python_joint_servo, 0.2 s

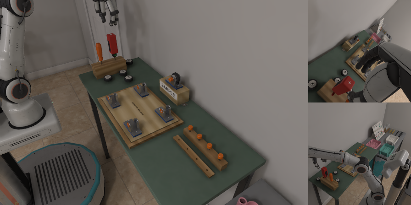R joints -29 22 61 -94 140 42, 598 132 299, -4 -6 -100, 20 -98 5, 69, tips 21 22 177, 34 112 178, 9 112 178, -14 57 94, -30 56 85. Torso joints 356. Base. Camera 202 -1008 665, 39 68 -62, 85 -52 -3
arm.servo_j([-0.500, 0.379, 1.060, -1.636, 2.446, 0.740])
arm.gripper.move(0.069)
arm.move_thumb(0.021, 0.022, 0.177)
arm.move_index(0.034, 0.112, 0.178)
arm.move_middle(0.009, 0.112, 0.178)
arm.move_ring(-0.014, 0.057, 0.094)
arm.move_little(-0.030, 0.056, 0.085)
torso.move(0.356)
base.move(0.000, 0.000, 0.000)

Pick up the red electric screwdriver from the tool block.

arm.servo_j([-0.463, 0.403, 1.035, -1.661, 2.536, 0.799])
arm.gripper.move(0.070)
arm.move_thumb(0.021, 0.021, 0.177)
arm.move_middle(0.009, 0.113, 0.178)
arm.move_ring(-0.014, 0.058, 0.094)
